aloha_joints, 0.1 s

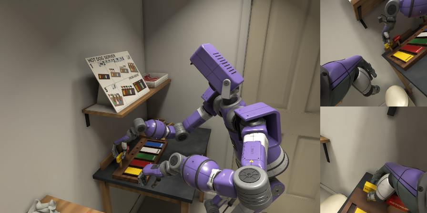R joints 66 12 -21 84 11 -77 46, 666 -133 114, 13 27 -95, 93 -36 3, 23, tips 15 28 125, 22 66 125, 4 66 126, -12 66 121. L joints 102 66 -95 124 36 -37 53, 505 147 142, 22 -13 -97, -84 48 -26, 25, tips 15 -27 124, 21 -67 125, 4 -67 126, -13 -67 122. Torso joints 425. Base. Camera 523 907 792, -9 -94 -34, -99 11 -2
[1.784, 1.146, -1.653, 2.158, 0.620, -0.654, 0.920, 0.26, 0.015, -0.027, 0.124, 0.021, -0.067, 0.125, 0.004, -0.067, 0.126, -0.013, -0.067, 0.122, 1.147, 0.210, -0.366, 1.461, 0.184, -1.345, 0.808, 0.24, 0.015, 0.028, 0.125, 0.022, 0.066, 0.125, 0.004, 0.066, 0.126, -0.012, 0.066, 0.121, 0.425, 0.000, 0.000, 0.000]

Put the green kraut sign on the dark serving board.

[1.784, 1.146, -1.653, 2.158, 0.620, -0.654, 0.920, 0.26, 0.015, -0.027, 0.124, 0.021, -0.066, 0.125, 0.004, -0.066, 0.125, -0.013, -0.067, 0.122, 1.148, 0.210, -0.366, 1.461, 0.184, -1.345, 0.808, 0.24, 0.015, 0.027, 0.125, 0.022, 0.066, 0.125, 0.004, 0.066, 0.126, -0.012, 0.066, 0.121, 0.425, 0.000, 0.000, 0.000]
